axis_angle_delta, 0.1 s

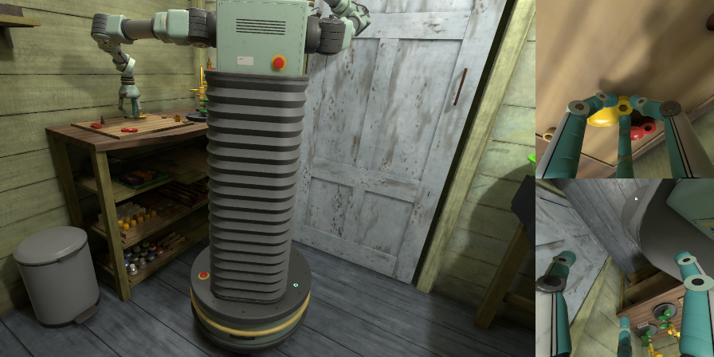R 239 -137 1171, 0 0 -100, 0 100 0, 142, tips 0 -82 147, 71 41 147, -71 41 147. L 332 664 831, 0 0 -100, -68 73 0, 20, tips 0 16 146, 16 -9 146, -17 -10 146. Base. Camera -997 -95 1117, 92 5 -39, 8 -100 6

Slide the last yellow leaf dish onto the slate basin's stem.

right position: 0.0 0.0 0.0; index: 0.0 0.0 0.0
left position: -0.1 0.0 1.2; gripper: 0.5; thumb: 0.0 -0.7 -0.3; index: -1.0 0.6 -0.5; middle: 1.0 0.5 -0.5
base: 0.0 0.0 0.0
